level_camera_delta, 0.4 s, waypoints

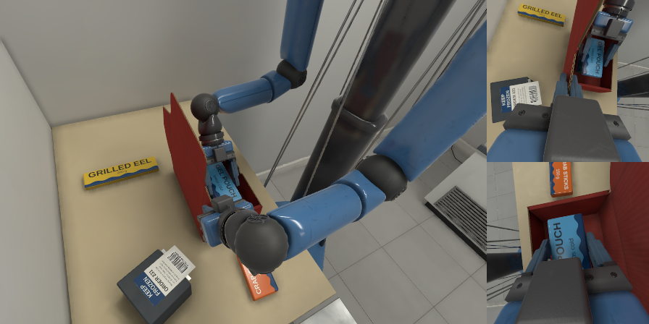R 13 604 447, 29 77 -57, -89 0 -45, 71. L -11 498 299, -35 70 63, 88 0 48, 8. Base. Camera 1559, 9 74 67, 99 -12 0

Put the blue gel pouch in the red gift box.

R498542499500500500495 L500503500500500500499 B500500500
